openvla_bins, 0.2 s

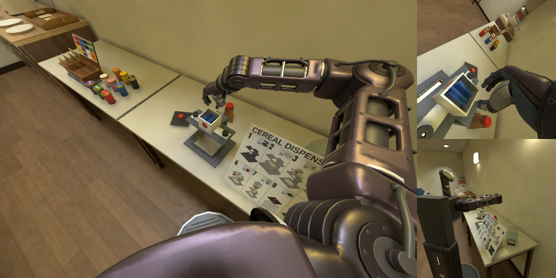R 17 -136 547, 11 43 89, -78 -52 35, 28, tips 12 19 105, 20 60 106, 5 60 105, -8 33 56, -18 32 50. Base. Camera 641, 0 -56 -83

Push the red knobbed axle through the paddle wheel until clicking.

144 110 149 123 134 146 188 128 125 128 128 131 128 128 132 128 128 128 128 128 128 128 128 128 128
